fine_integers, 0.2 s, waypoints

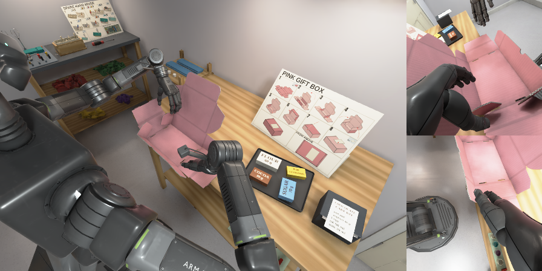R 266 -245 934, -49 2 -87, 65 67 -35, 29, tips 55 104 74, 27 143 96, 4 153 102, -17 142 101, -40 122 85. L 521 114 946, -26 3 -96, 11 99 0, 80, tips 15 -1 124, 21 -94 125, 4 -98 125, -13 -97 121, -28 -99 105. Base. Camera 12 -473 1530, 56 41 -72, 58 -81 0
26598,-24549,93386,-10843,-24208,2572,2945,5501,10384,7439,2697,14340,9632,410,15318,10198,-1700,14193,10137,-3996,12249,8549,52088,11356,94612,-1537,-28720,-267,8015,1527,-84,12436,2108,-9408,12544,434,-9790,12504,-1267,-9744,12128,-2821,-9922,10508,0,0,0

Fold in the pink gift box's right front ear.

21695,-23989,91073,-9680,-24811,2253,2940,5508,10380,7441,2742,14367,9653,483,15330,10230,-1727,14437,9697,-3991,12227,8577,52062,11467,93945,-1653,-28609,-315,7084,1527,-684,12436,2108,-8908,12544,434,-9290,12504,-1267,-9144,12128,-2807,-9750,10588,2,7,1
